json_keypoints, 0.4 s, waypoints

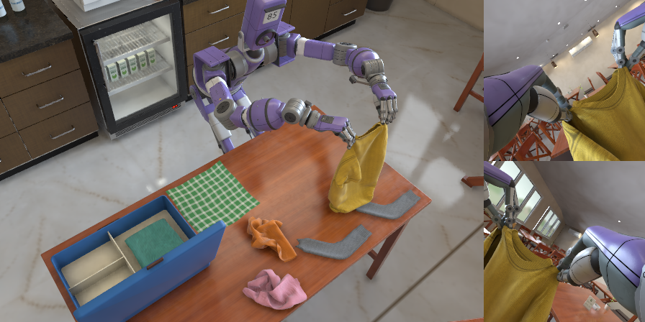R 786 -105 393, 61 33 -72, 63 35 69, 0, tips 14 42 125, 22 51 126, 5 46 124, -13 47 122. L 786 64 395, 62 -34 -71, -62 35 -70, 0, tips 15 -41 125, 21 -53 126, 3 -49 126, -13 -47 121. Base. Camera 1343 -1045 1486, -49 41 -77, 61 79 3
{"right": {"points": [712.8, -145.1, 478.9, 779.6, -108.5, 385.7, 792.2, -101.5, 399.6], "thumb": [14.1, 41.8, 124.6], "index": [21.8, 51.4, 126.0], "middle": [4.7, 45.6, 124.2], "ring": [-12.9, 47.3, 121.7]}, "left": {"points": [712.2, 104.6, 480.7, 779.8, 67.5, 388.3, 792.2, 60.5, 402.3], "thumb": [14.5, -41.2, 125.4], "index": [20.6, -52.9, 126.4], "middle": [3.1, -49.5, 125.5], "ring": [-12.9, -46.9, 121.2]}, "base": [0.0, 0.0, 0.000]}

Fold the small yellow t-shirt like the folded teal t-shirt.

{"right": {"points": [689.8, -147.8, 450.1, 744.7, -109.7, 350.0, 757.4, -100.6, 362.4], "thumb": [19.4, 74.7, 107.7], "index": [18.5, 28.8, 115.1], "middle": [5.0, 38.1, 119.7], "ring": [-12.9, 47.2, 121.7]}, "left": {"points": [689.3, 106.9, 450.9, 744.9, 68.2, 351.3, 757.6, 59.2, 363.9], "thumb": [18.8, -77.2, 107.6], "index": [19.2, -30.2, 116.2], "middle": [4.9, -38.9, 119.7], "ring": [-12.8, -47.2, 121.6]}}
